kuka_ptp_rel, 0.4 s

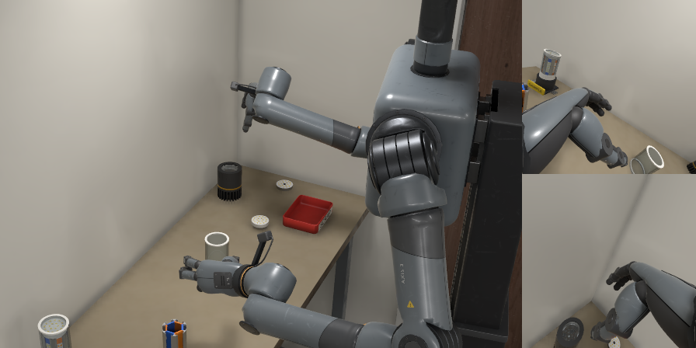R joints 0 24 2 107 -21 -83 83, 523 -487 254, 32 -13 -94, 21 -96 21, 78, tips 17 -1 123, 28 94 125, 6 94 125, -13 40 67. L joints -22 31 -21 110 -132 11 -133, 442 67 177, 35 -83 -43, -92 -40 4, 80, tips 17 1 124, 28 -95 125, 6 -95 125, -13 -40 67. Torso joints 819. Camera 0 1388 1198, 22 -84 -50, -96 -26 3

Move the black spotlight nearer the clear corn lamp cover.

R: PTP_REL {A1 8.16, A2 0.18, A3 -2.93, A4 -17.47, A5 7.53, A6 1.30, A7 -7.42}
R: GRIP(78.5)
L: PTP_REL {A1 0.26, A2 -2.00, A3 -5.75, A4 -11.39, A5 -5.62, A6 -11.20, A7 -0.90}
